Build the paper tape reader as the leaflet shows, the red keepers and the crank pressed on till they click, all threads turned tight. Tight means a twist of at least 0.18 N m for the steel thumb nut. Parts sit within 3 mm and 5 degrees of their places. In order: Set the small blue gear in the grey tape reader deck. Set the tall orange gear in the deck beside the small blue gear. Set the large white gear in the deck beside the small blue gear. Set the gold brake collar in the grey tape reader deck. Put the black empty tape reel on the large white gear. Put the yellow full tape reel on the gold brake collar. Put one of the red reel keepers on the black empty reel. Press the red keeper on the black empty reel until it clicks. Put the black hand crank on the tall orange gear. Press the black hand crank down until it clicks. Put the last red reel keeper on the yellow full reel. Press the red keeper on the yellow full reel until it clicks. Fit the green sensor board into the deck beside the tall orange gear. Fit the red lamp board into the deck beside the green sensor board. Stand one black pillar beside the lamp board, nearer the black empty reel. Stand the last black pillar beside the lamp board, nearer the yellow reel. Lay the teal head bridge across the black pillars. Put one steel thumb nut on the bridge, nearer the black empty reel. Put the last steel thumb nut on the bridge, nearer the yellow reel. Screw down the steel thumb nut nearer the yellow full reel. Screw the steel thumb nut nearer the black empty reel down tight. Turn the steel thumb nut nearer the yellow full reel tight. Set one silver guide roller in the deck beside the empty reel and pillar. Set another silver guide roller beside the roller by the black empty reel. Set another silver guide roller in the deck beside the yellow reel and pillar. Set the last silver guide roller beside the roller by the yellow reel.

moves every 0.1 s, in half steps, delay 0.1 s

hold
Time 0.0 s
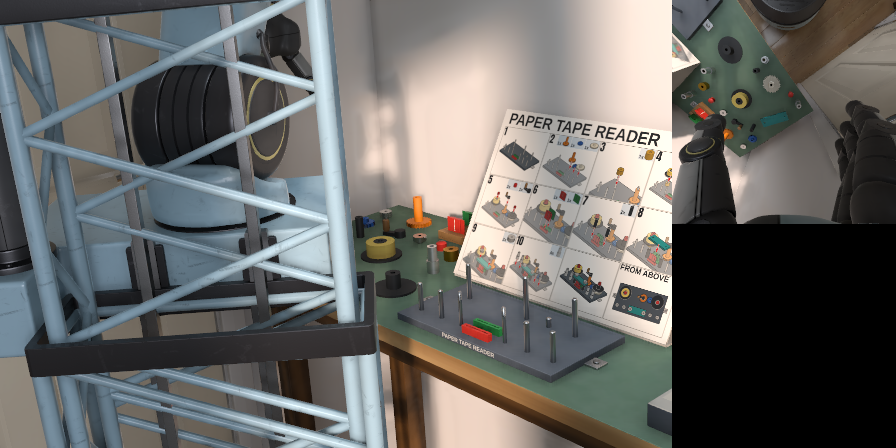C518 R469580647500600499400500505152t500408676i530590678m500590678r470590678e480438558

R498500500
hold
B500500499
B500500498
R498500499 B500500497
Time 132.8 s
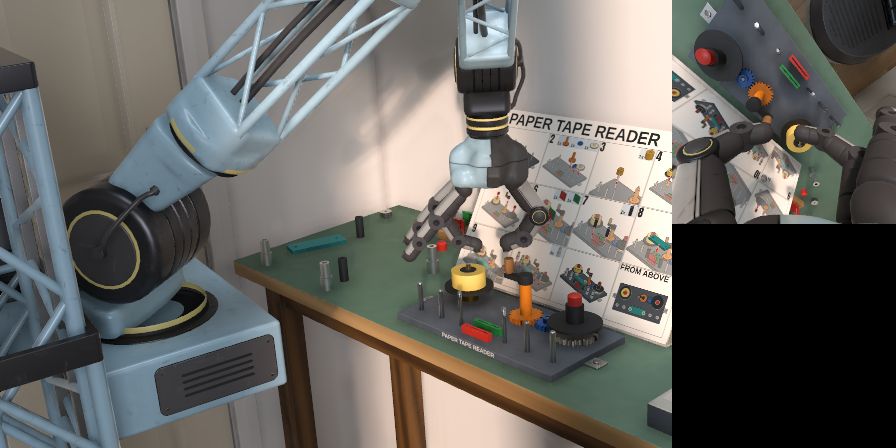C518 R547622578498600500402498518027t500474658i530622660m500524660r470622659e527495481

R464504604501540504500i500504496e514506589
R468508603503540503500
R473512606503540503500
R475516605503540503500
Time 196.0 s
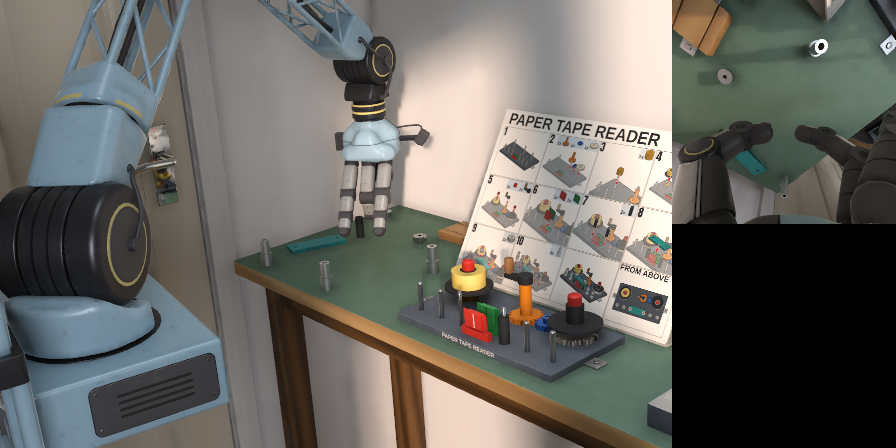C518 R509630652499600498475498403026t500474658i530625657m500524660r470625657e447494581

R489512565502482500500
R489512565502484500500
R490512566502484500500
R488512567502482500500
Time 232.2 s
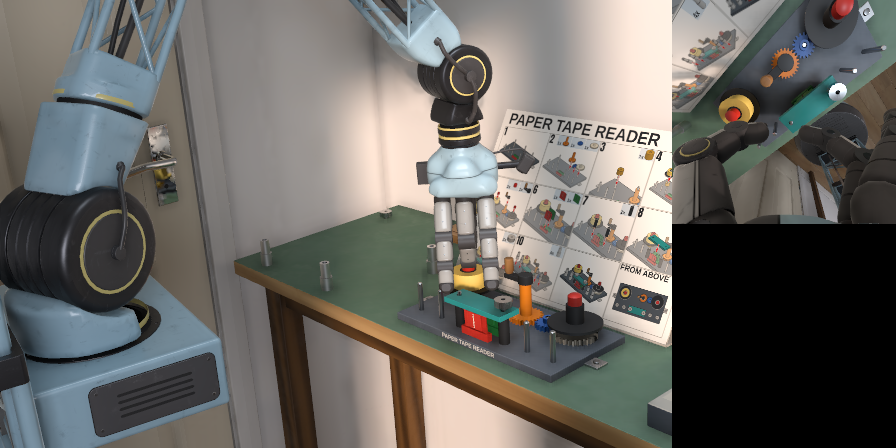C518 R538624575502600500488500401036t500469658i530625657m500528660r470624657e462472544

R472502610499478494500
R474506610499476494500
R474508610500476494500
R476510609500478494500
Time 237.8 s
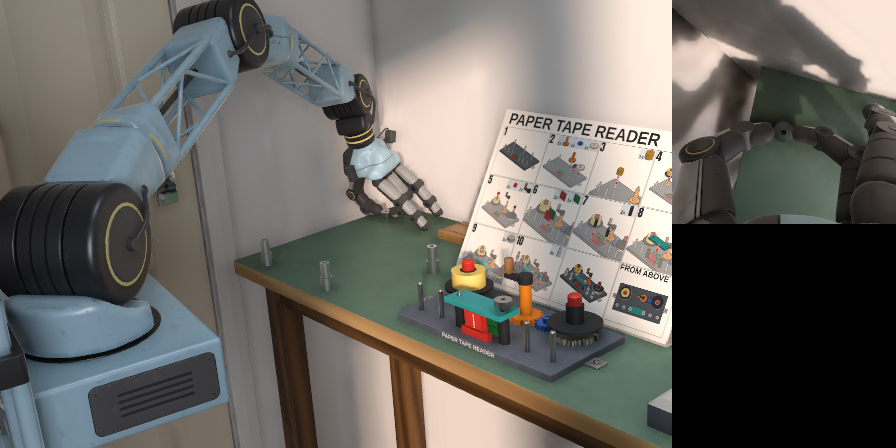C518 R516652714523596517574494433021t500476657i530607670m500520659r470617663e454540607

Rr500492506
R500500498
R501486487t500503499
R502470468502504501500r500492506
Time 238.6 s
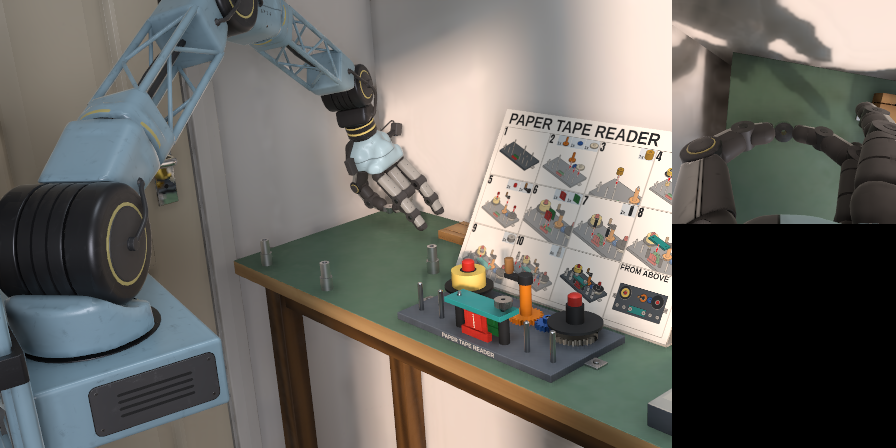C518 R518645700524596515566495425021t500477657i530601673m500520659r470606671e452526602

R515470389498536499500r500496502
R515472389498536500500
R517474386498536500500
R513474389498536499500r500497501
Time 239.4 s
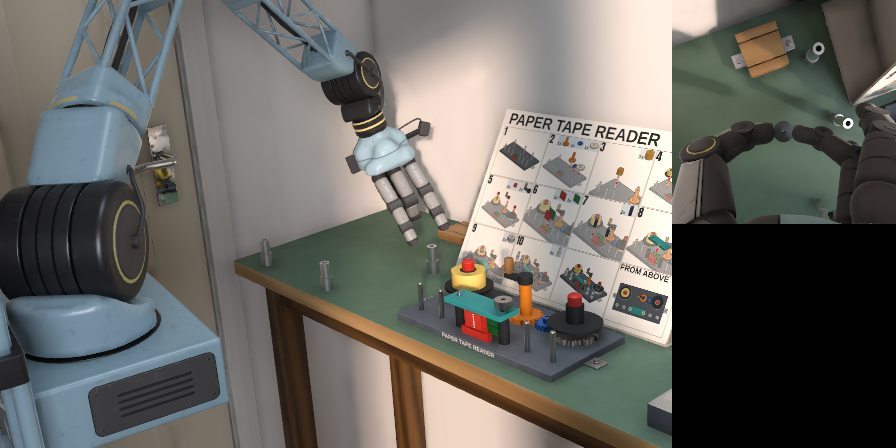C518 R524634655529596500521494402020t500477657i530601673m500520659r470600674e440499588

R515482387498528500500
R513484387498516500500
R515484387
R515486387t500502500r500501500
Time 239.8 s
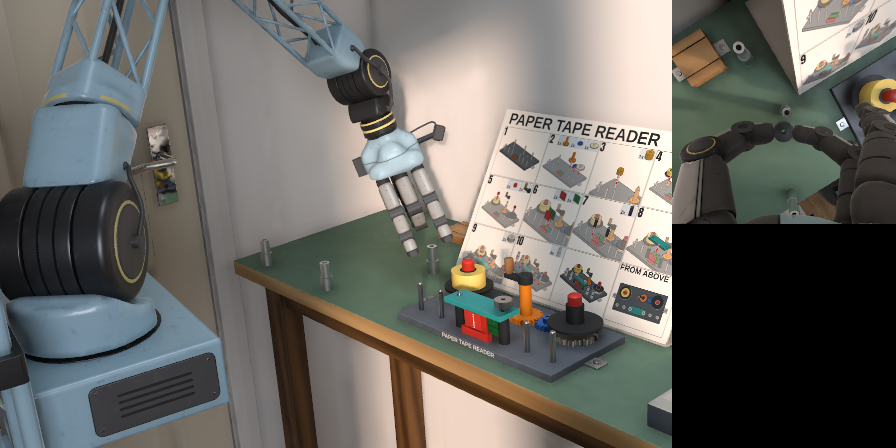C518 R527631632529596495505494400020t500477657i530601673m500520659r470600674e438490580

R515486387498502500500i500503498m500497498r500504498
R514490385i500506497r500506497
R514492385i500507496r500507496
R514494385i500506497r500506496
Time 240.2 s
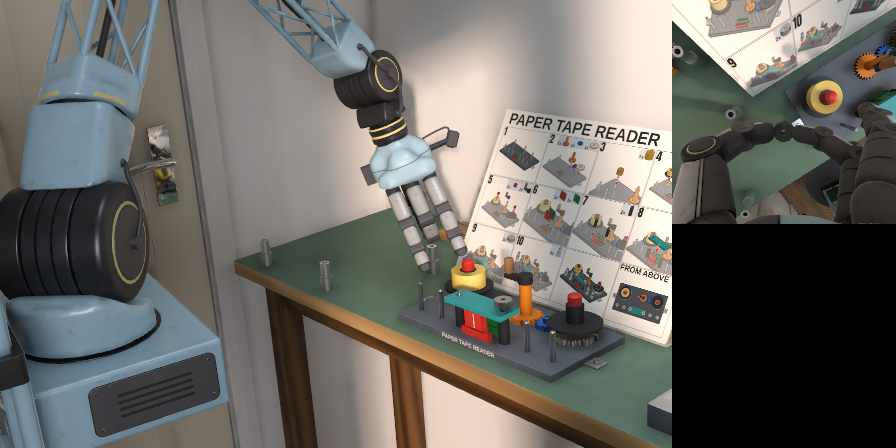C518 R530629609529596495504494400021t500476658i530605671m500520659r470604672e439481569

R515496387
R513500387e522472449
R513508389i500501499r500502499e527476452
R514512393498500500500e529482460
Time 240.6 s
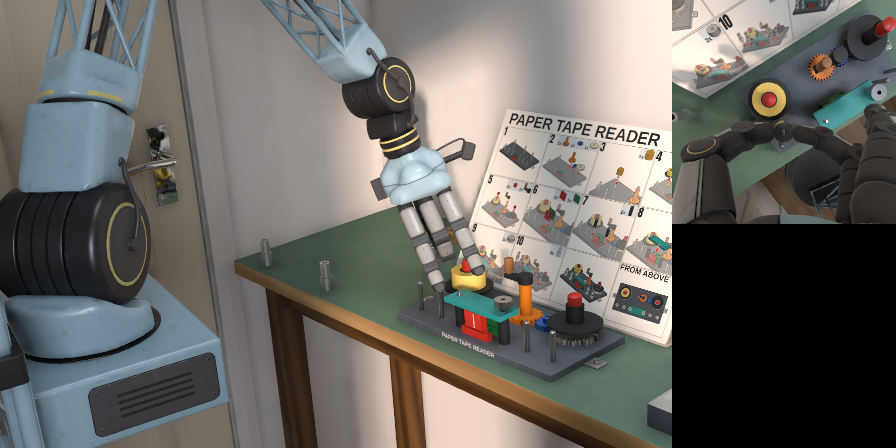C518 R533628585529596495504493400021t500477658i530609669m500521659r470609668e443474558

R512520418e527492475
R507522445e524502490
R503516472e513504501
R500506492e503502503
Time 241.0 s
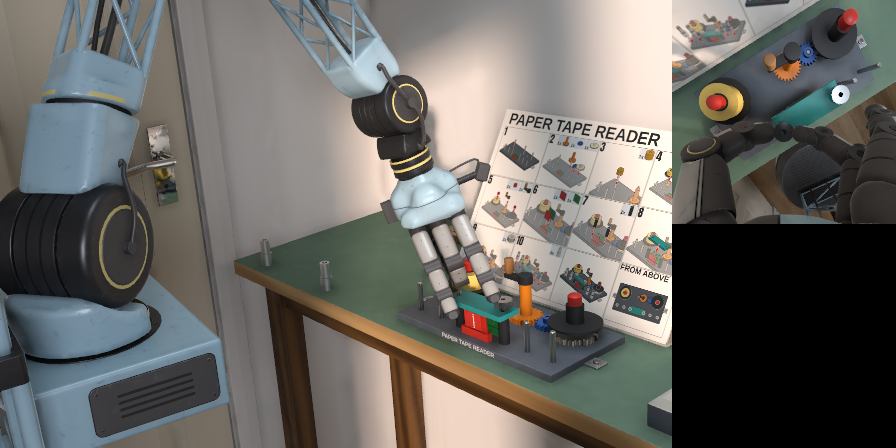C518 R535632570529596495504493400021t500477658i530610668m500521659r470610668e449472552

Re499502502
hold
R500500500
R500504500
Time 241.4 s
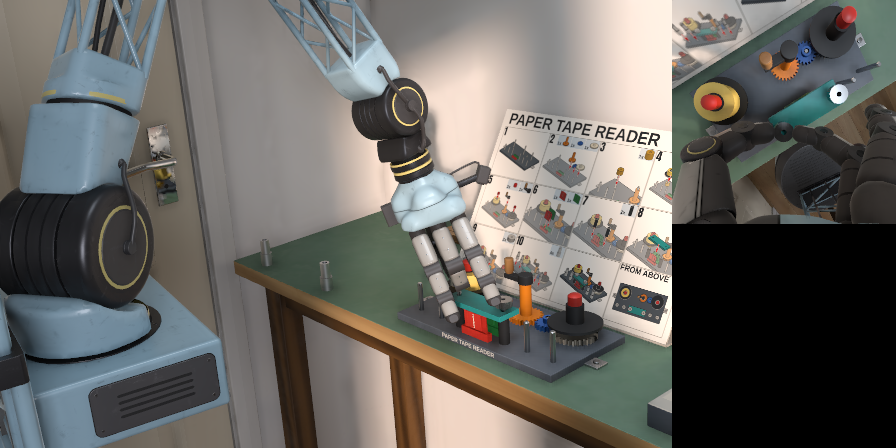C518 R535633570529596494504493400021t500477658i530610668m500521659r470610668e450472552

R502508501
R502512501
R500512500
R498510499
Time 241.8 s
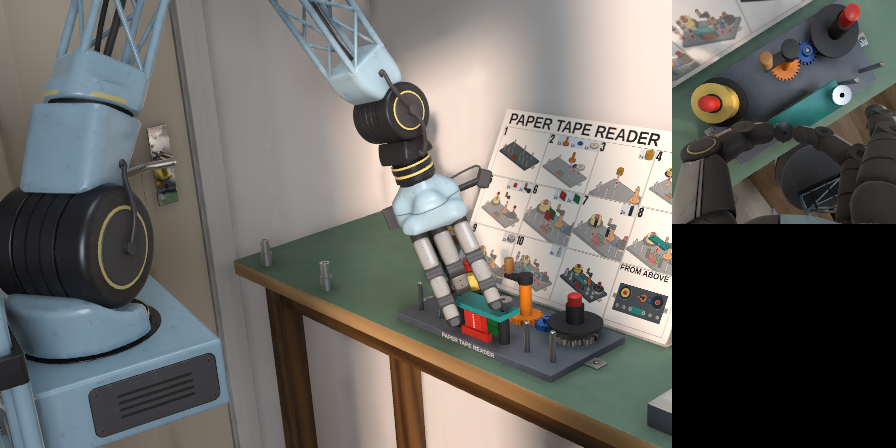C518 R535634570529596494504493400021t500477658i530610668m500521659r470610668e451473553

R500506500
R500504500
hold
hold
R500502500501516498500i500499501m500496499r500499501
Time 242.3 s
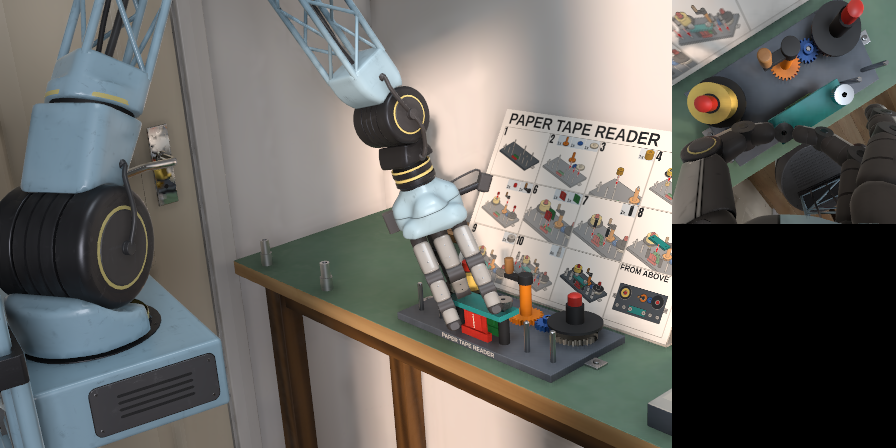C518 R535636570529596494504493400020t500477658i530610668m500521659r470610668e451474554

R500502500500532498500i500497502m500495499r500497502
R499502502500540500500t500502499i500495503r500494503
R500502502500542500500i500494504r500494504
R502500500500542500500i500494503m500495498r500494503e481522540
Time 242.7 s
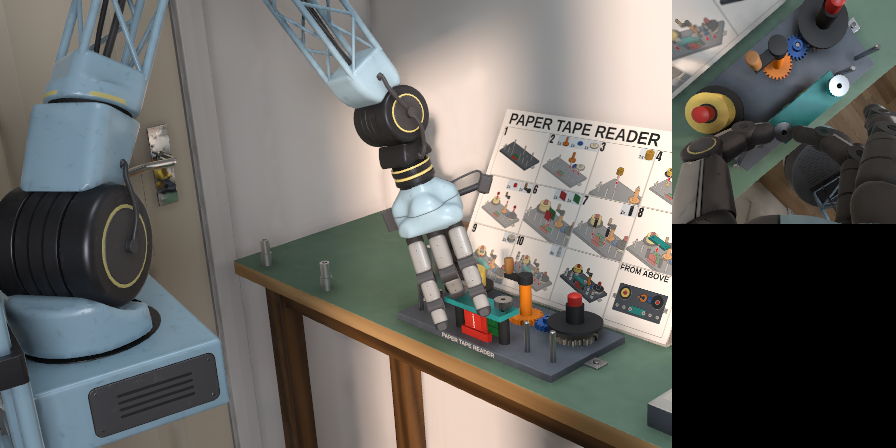C518 R535636570528595489486493401020t500477658i530607670m500520659r470607670e448476559

R500502502498542499500
R500502502500542498500
R500500500500540498500i500498501r500498501
R502500500500540500500e494522533
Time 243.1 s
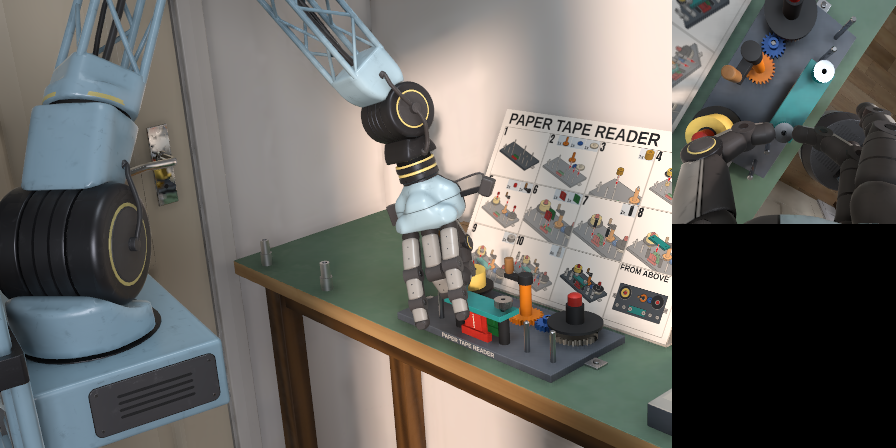C518 R535636570524595482458493409020t500477657i530601673m500520659r470601673e444481567

R502502500498542500500e489530540
R502502500498542500500e478542553
R500500500500538500500e470548559
R502500501500524500500
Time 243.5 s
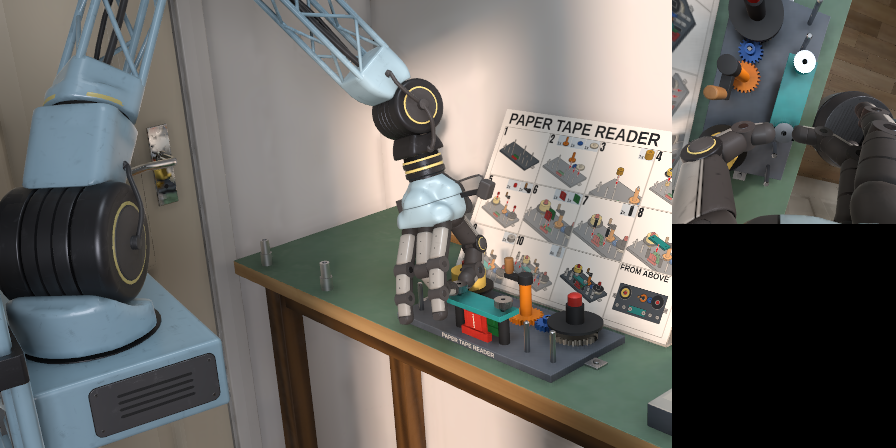C518 R535636570518595475434493426020t500477657i530600674m500520659r470600674e441487575

R502500500
hold
hold
Rm500496499
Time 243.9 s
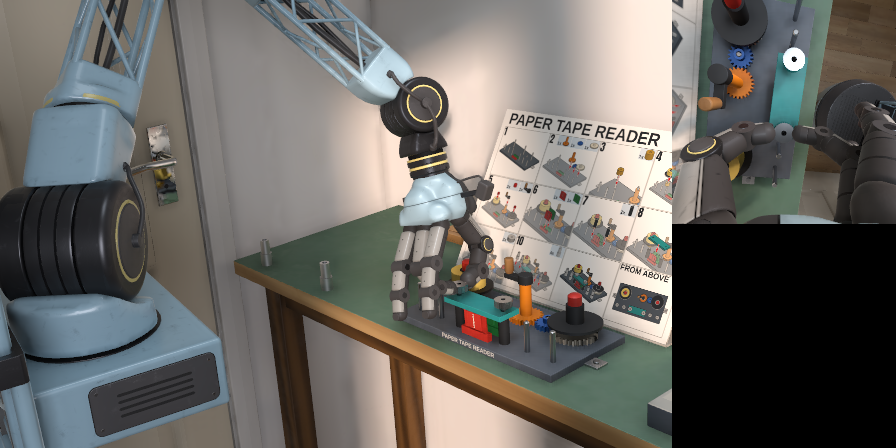C518 R535636570515595473426493433020t500477657i530600674m500520659r470600674e438491581

Rt500501500m500499500
Rt500499500m500501500
hold
Rt500498500m500501500
Rm500501500
Rt500496500m500503500
Rt500494500i500508496m500507500r500508496
Ri500515491m500506500r500515491
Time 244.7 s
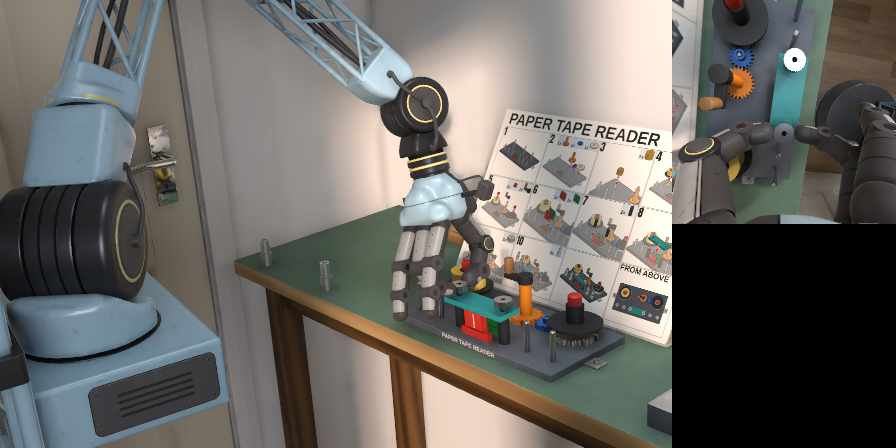C518 R535636570515595473426493433026t500474657i530600674m500523659r470600673e439491581

Ri500518488r500516490
Ri500516489r500515489
Ri500511492m500500501r500511491
Ri500507495r500508494
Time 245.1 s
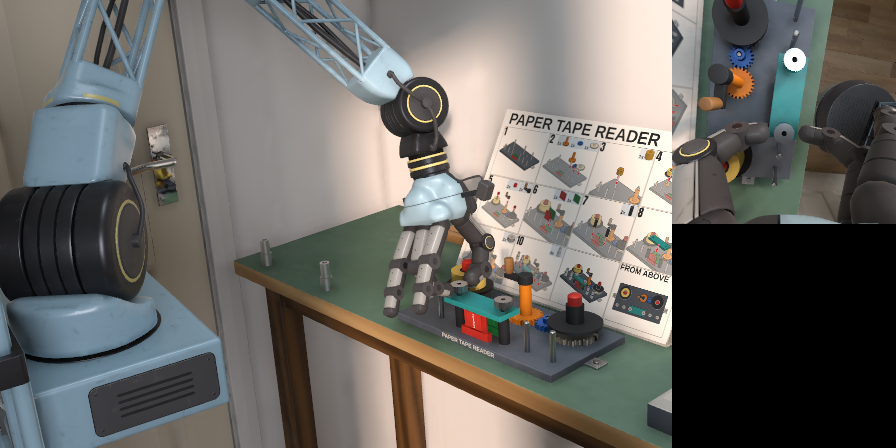C518 R535636570515595473426493433035t500470657i530620661m500528659r470618662e439491581

hold
R500500500r500502498
Ri500501499
hold
R500498500
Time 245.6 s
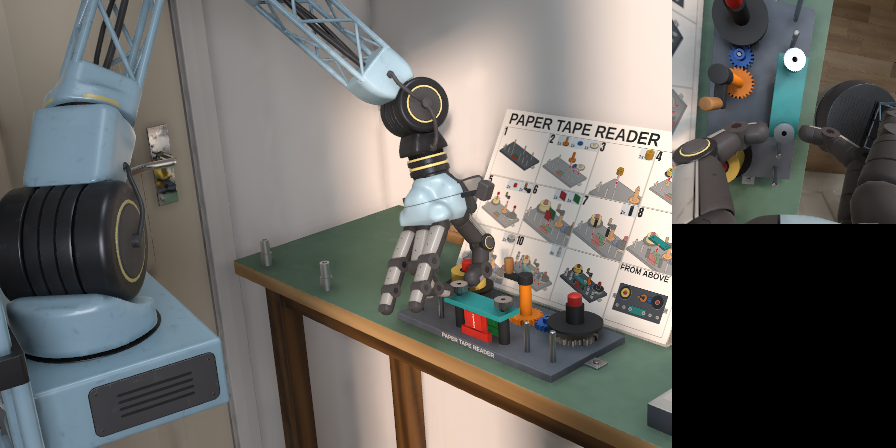C518 R535636570515595473426493433036t500469657i530624658m500528660r470624658e439491581

R500490500e490500502
R500482500e482500502
R500486500
R500494498
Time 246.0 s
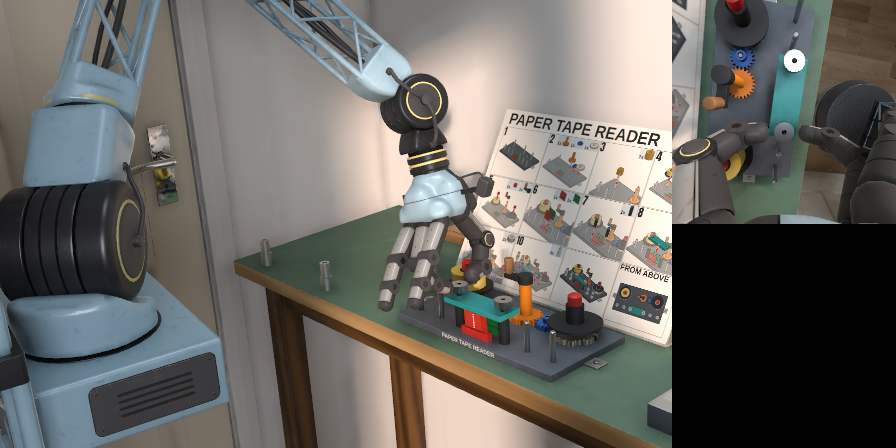C518 R535634570515595473426493433036t500469657i530624657m500528660r470624657e437491581

hold
hold
Rt500498501m500502500
Rt500495501m500506500
Rt500491505m500509504
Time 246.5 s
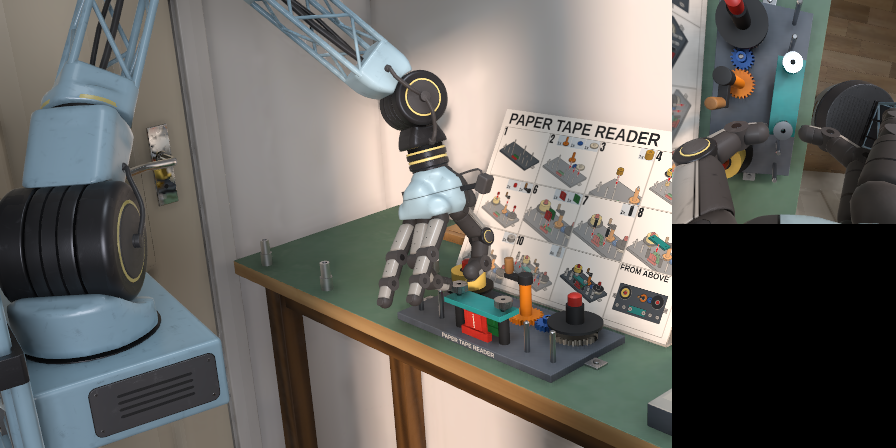C518 R535633570515595473426493433036t500469658i530624657m500528660r470624657e436491581

Rt500489509m500511509
Rt500488513m500511514
Rt500489514m500509513
Rt500490510m500510509
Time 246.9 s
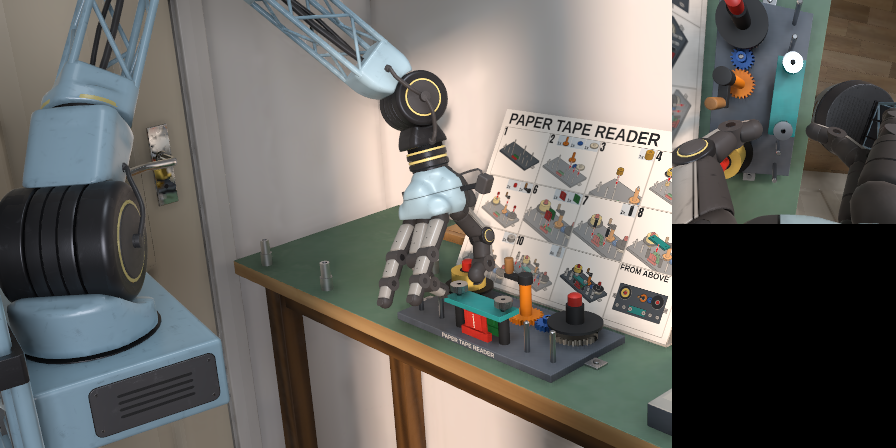C518 R535633570515595473426493433059t500458666i530624657m500541669r470624657e436491581

Rt500490505m500510504
Rt500490501m500511501
Rt500489499m500512500
Rt500487499m500512500
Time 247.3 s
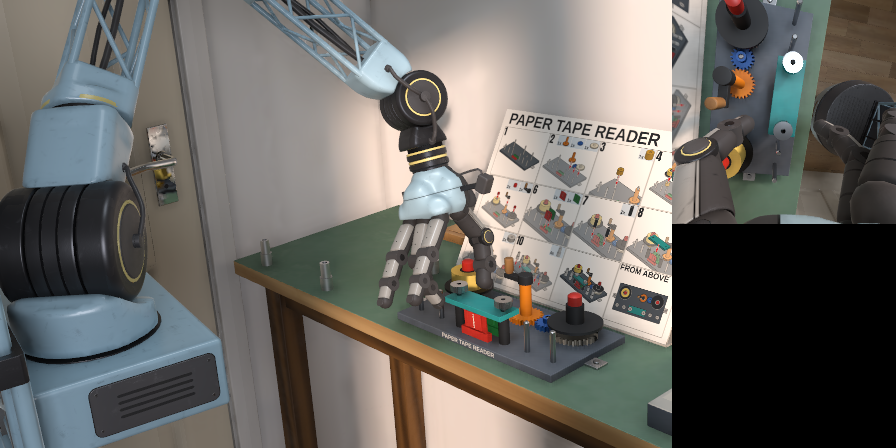C518 R535633570515595473426493433085t500445676i530624657m500553678r470624657e436491581

Rt500487500m500512500
Rt500487500m500512500
Rt500487500m500512500
Rt500487500m500512500
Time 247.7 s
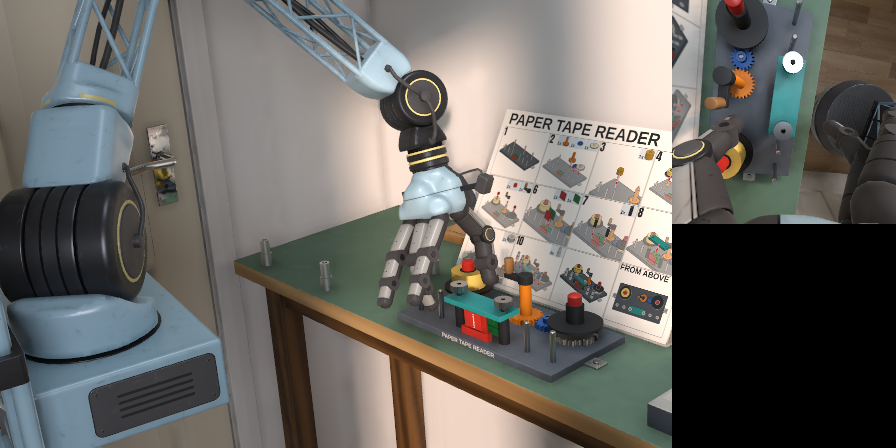C518 R535633570515595473426493433114t500431676i530624657m500568678r470624657e436491581

Rt500488500m500511500
Rt500489500m500511500
R496494501500498502500t500488500m500511500
R491486504501496506500t500492500m500508500
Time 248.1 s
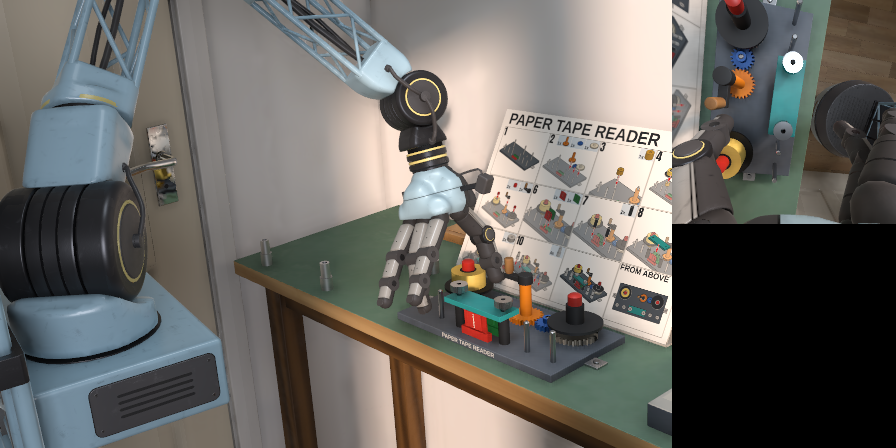C518 R535633570515595473426493433143t500417676i530624657m500582678r470624657e436491581

R486480503502494508500t500494500
R484478502502492510500
R483478498502490510500
R482480494503490512500
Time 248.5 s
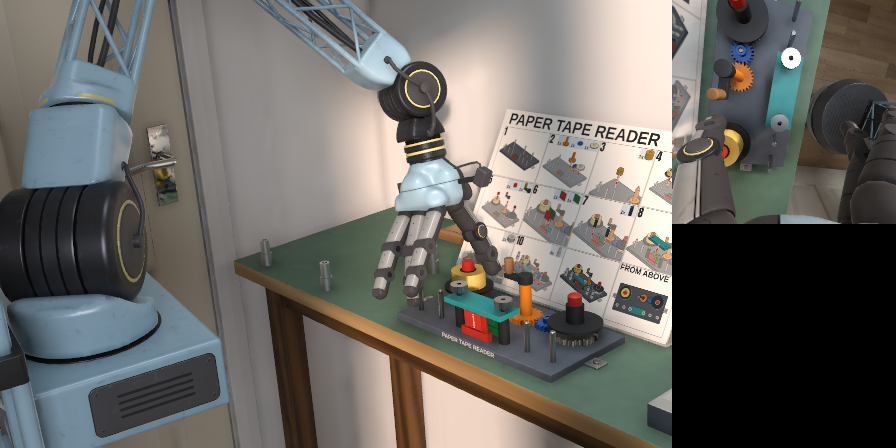C518 R532630570512596475429490430152t500408676i530624657m500591678r470624657e436487577

R482482492503492512500
R483484488501492512500
R482486486501490512500
R482488484501490512500
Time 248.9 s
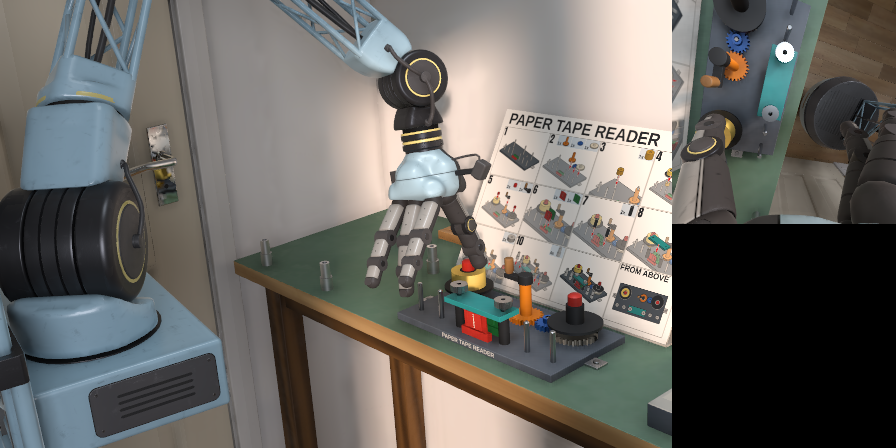C518 R528626569506597477435486425152t500407676i530624657m500591678r470624657e437482571

R483490482501490510500
R484490479501490510500
R484494479501492512500
R486494477501492512500
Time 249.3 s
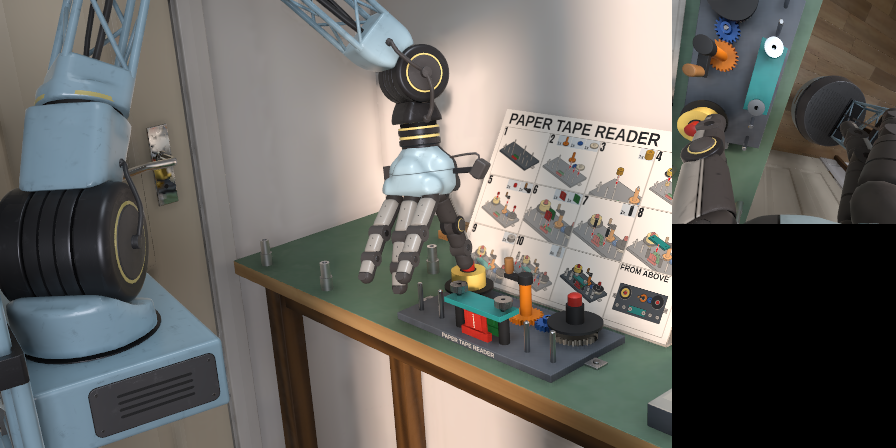C518 R525624565500597478442482420152t500407676i530624657m500591678r470624657e439479566

R486496477499490511500
R486496477499490511500
R488498476499490513500
R487500474501490512500
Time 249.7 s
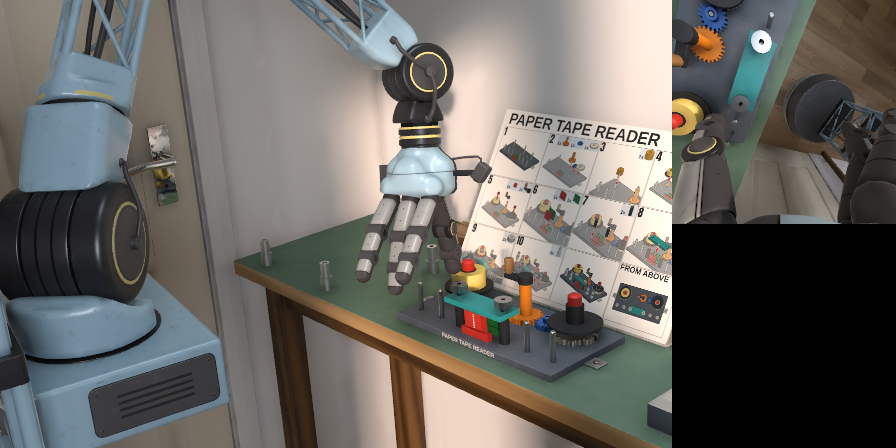C518 R521623561494597477449478417152t500407676i530624657m500591678r470624657e441477562

R487502474500492508500
R486502477500494506500
R489506482
R495512487
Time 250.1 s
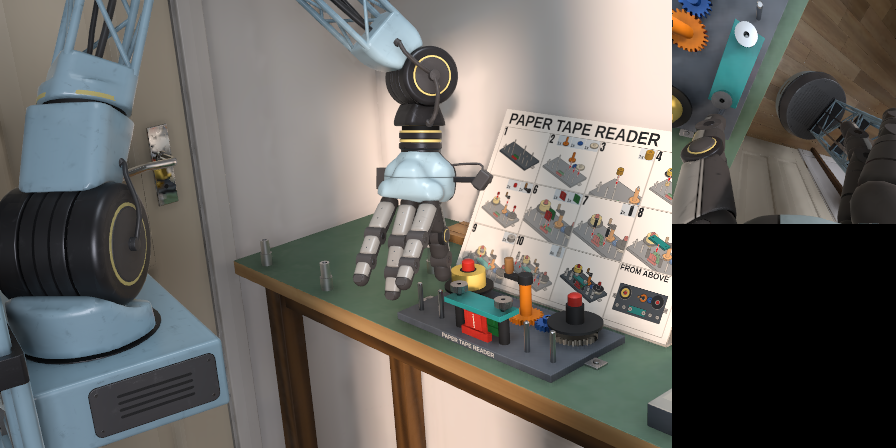C518 R519623556489597477456475414152t500407676i530624657m500591678r470624657e443475559

hold
hold
R500500500
hold
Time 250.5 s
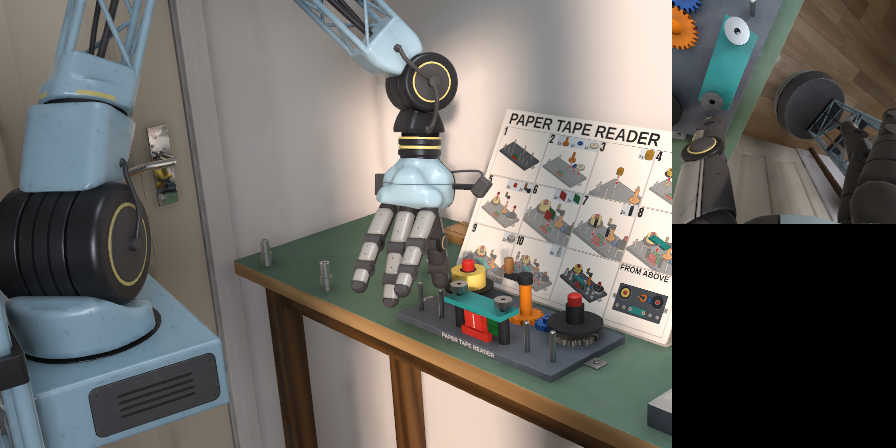C518 R518624554488597477456474414152t500407676i530624657m500591678r470624657e444475559

hold
hold
R515504511
R532506521
R541506514
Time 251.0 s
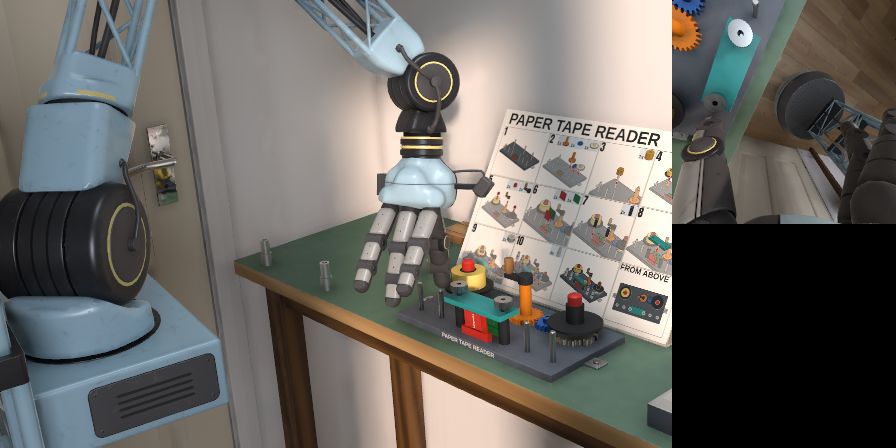C518 R520625555489597477456474414152t500407676i530624657m500591678r470624657e445476560

R536502497
R530498478
R527498466500500500500
R518500456500500500500
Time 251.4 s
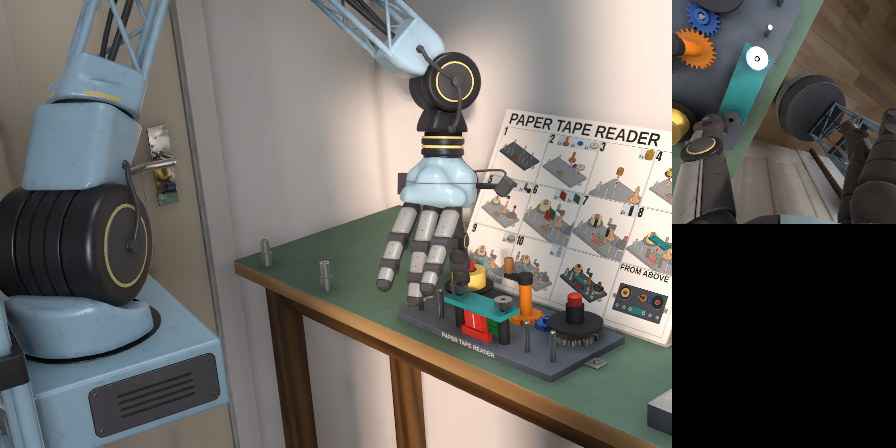C518 R527625555488597477457474414152t500404674i530624657m500591678r470624657e450479563

R507500453t500506502
R491500457t500509504
R480500468t500512505
R467502484t500511505
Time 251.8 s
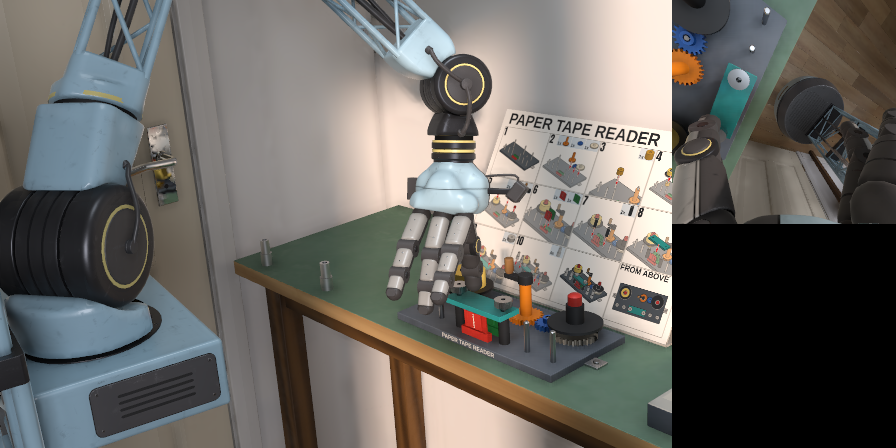C518 R528625547489597478456475414152t500403674i530624657m500591678r470624657e452478560

R464500503t500509504
R464500521
R470500535t500501500
R482500542t500497499
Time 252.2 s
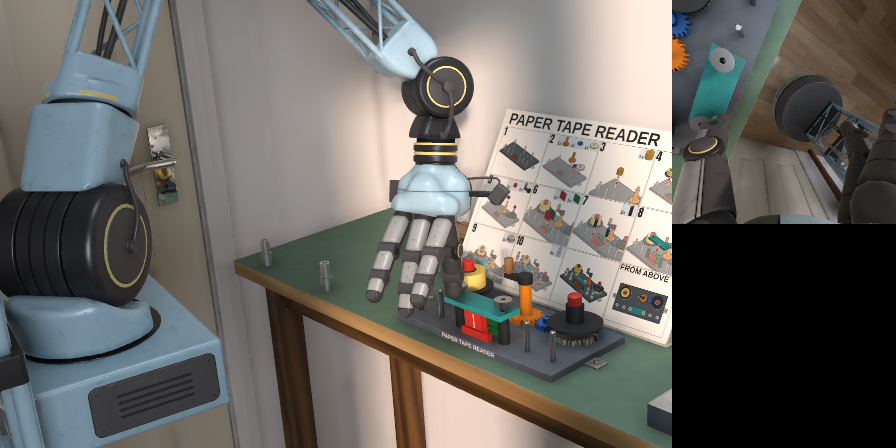C518 R522625548488597477456474414152t500415679i530624657m500591678r470624657e448476558

R492500543t500494498
R506500540t500490496
R519500532t500488495
R530500513t500489495
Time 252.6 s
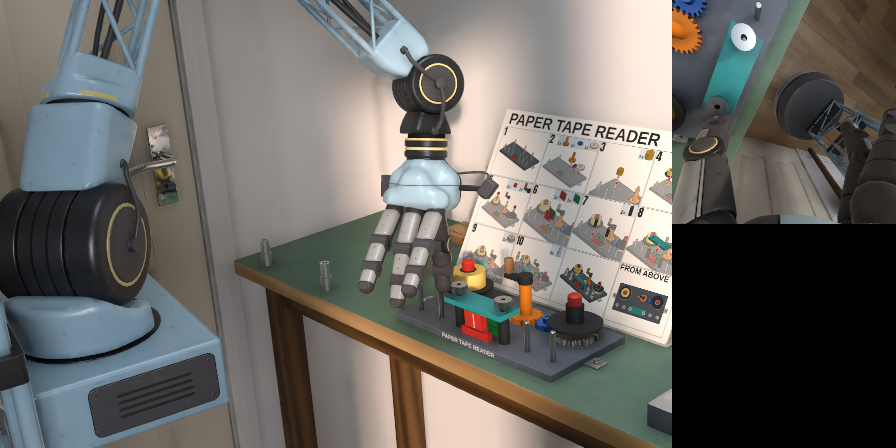C518 R520625556488596476457473414152t500414678i530624657m500591678r470624657e446477561

R534500497t500491496
R530500478t500498499
R527498466t500501501
R516498459t500503502
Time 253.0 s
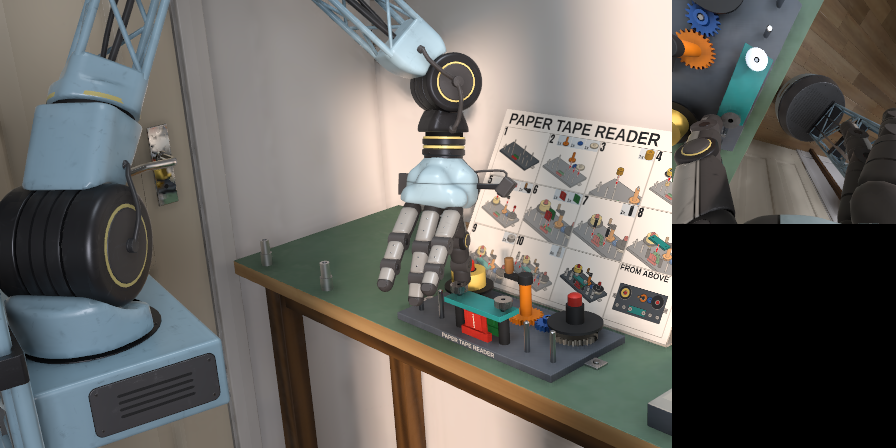C518 R527625554488597477457474414152t500403673i530624657m500590678r470624657e450479563

R507500455t500506503
R492500459t500509505
R480502468t500512506
R467502486t500512505
